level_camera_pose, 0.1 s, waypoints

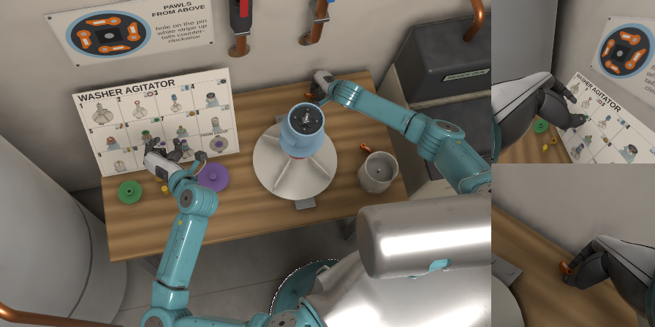R 218 1518 743, -21 98 -4, -18 0 98, 5, tips 15 32 124, 15 60 126, 6 43 74. L -192 1220 470, 7 58 82, 100 0 -8, 18, tips 15 -24 124, 15 -70 126, 6 -43 74. Base. Camera 1541, 0 95 32, 100 0 0
R554879436479598496482500598005t500500500i500500500m500500500 L452805367507558582600500492018t500500500i500500500m500500500 B500500500

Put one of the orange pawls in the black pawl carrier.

R554879436480598497482499598000t500502499i500497499 L452805367508558581600500491018t499501500
